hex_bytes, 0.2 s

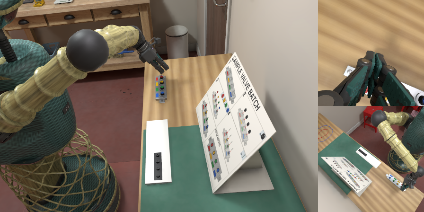R -51 695 1135, 52 85 8, 15 0 -99, 2. Base. Camera 766, -6 64 77, 99 10 0

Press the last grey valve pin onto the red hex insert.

800800800800800800FFF800800800
